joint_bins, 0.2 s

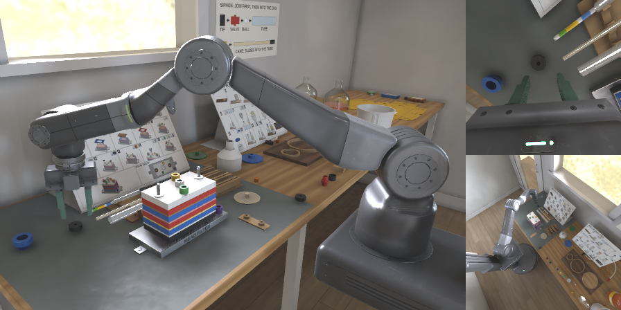R joints -34 73 33 1 74 -116, 697 365 62, -1 2 -100, -50 -87 -1, 48. Torso joints 445. Base. Camera -87 732 522, 58 -73 -36, -77 -63 3

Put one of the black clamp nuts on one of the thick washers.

130 139 111 126 135 108 112 128 128 128 128
